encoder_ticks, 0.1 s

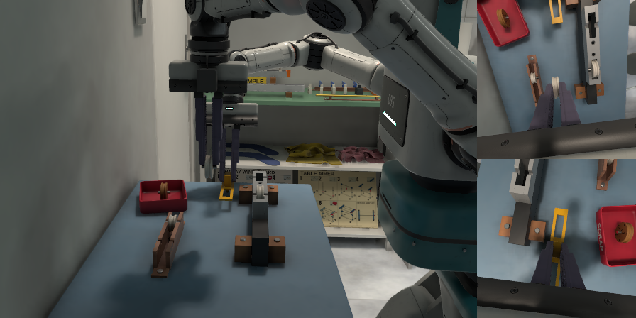R joints 108 50 -106 102 118 -70 -47, 458 -151 826, -2 39 -92, 100 5 0, 14. L joints 132 15 -118 82 -48 84 -33, 469 68 938, 0 0 -100, -100 -5 0, 12. Torso joints 195. Camera 354 884 1188, 7 -95 -29, -100 -8 1
3281,2620,841,3207,3387,1257,1514,14,3549,2217,705,2982,1501,3001,1677,12,195

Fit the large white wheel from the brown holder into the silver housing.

3280,2620,840,3208,3386,1259,1514,0,3574,2168,721,3019,1538,2970,1745,0,196
